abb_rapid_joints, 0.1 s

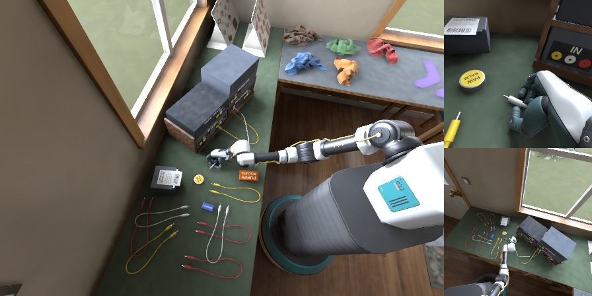R joints 19 19 66 13 -38 50, 582 -398 -3, 36 35 -87, 70 -71 1, 11, tips 18 28 106, 18 66 108, 7 44 74, -10 41 66, -21 39 60. Torso joints 366. Base. Camera 658 54 1054, -13 -46 -88, -98 20 3
MoveAbsJ [19.3,19.0,65.9,13.1,-38.5,50.3], vmax, fine, tool0;
g_MoveTo 11.3;
Set_thumb [17.8,28.3,106.0];
Set_index [17.5,65.6,107.6];
Set_middle [6.6,43.6,74.3];
Set_ring [-9.7,40.5,66.3];
Set_little [-21.4,38.8,59.8];
Set_torso [366.3];
Set_base [0.0,0.0,0.0];

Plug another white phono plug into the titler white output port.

MoveAbsJ [19.3,18.8,65.5,13.0,-38.3,50.3], vmax, fine, tool0;
g_MoveTo 4.5;
Set_thumb [17.8,33.3,106.0];
Set_index [18.5,60.7,107.6];
Set_middle [6.6,43.6,74.4];
Set_ring [-9.8,40.6,66.5];
Set_little [-21.6,38.8,59.4];
